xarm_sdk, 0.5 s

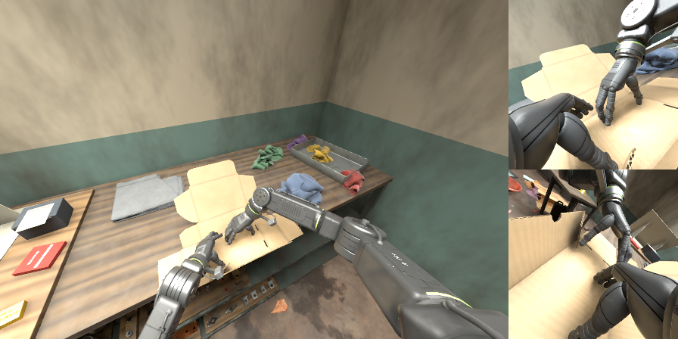R 513 -54 813, 1 3 -100, -17 98 3, 81, tips 14 -9 103, 17 89 104, 3 90 105, -11 90 102, -24 88 86. L 467 23 839, 25 -45 -86, -96 -1 -27, 81, tips 13 9 104, 18 -89 104, 3 -90 105, -10 -90 102, -24 -88 86. Base. Head -13 36. Camera 135 -20 1412, 79 -18 -59, -22 -97 0
right.set_servo_cartesian([512.9, -54.1, 813.1, 178.4, 0.8, -169.9])
right.set_gripper_position(850)
right.move_thumb(13.8, -8.7, 102.7)
right.move_index(17.3, 89.2, 104.2)
right.move_middle(3.5, 90.1, 105.4)
right.move_ring(-10.5, 90.0, 102.2)
right.move_little(-23.7, 87.9, 85.7)
left.set_servo_cartesian([466.6, 23.4, 838.7, -162.3, -25.7, -97.1])
left.set_gripper_position(850)
left.move_thumb(13.4, 8.7, 103.8)
left.move_index(18.2, -89.0, 104.3)
left.move_middle(3.1, -89.9, 105.4)
left.move_ring(-10.4, -89.9, 102.5)
left.move_little(-23.5, -88.0, 85.6)
base.move(0.0, 0.0, 0.0)
head.move(-12.9, 36.0)

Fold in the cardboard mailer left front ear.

right.set_servo_cartesian([511.7, -56.0, 802.4, 179.8, 0.1, -169.6])
right.set_gripper_position(746)
right.move_thumb(12.2, -5.6, 103.6)
right.move_index(17.3, 89.3, 104.3)
right.move_middle(4.8, 83.6, 107.7)
right.move_ring(-10.6, 89.9, 102.2)
right.move_little(-23.7, 87.8, 85.8)
left.set_servo_cartesian([471.2, 100.1, 858.4, -164.2, -14.6, -95.8])
left.move_thumb(13.2, 10.3, 103.4)
left.move_index(18.1, -89.1, 104.5)
left.move_middle(3.1, -89.7, 104.6)
left.move_little(-23.6, -87.9, 85.7)
